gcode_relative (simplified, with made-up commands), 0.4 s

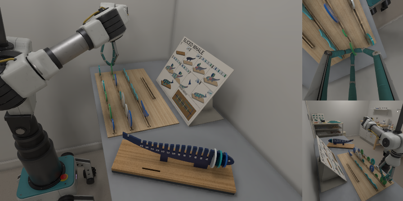R 456 278 932, 0 0 -100, -50 86 0, 7, tips 0 -9 200, 10 6 200, -8 4 200. Base. Camera 321 -785 1429, 29 76 -59, 95 -32 5

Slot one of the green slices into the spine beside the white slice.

G91 G1 X0.2 Y0.1 Z19.1 A0.0 B0.0 C0.0 S3.4
M100 (thumb) 0.0 12.3 -4.9
M100 (index) -16.4 -9.2 -7.2
M100 (middle) 14.6 -7.0 -6.2
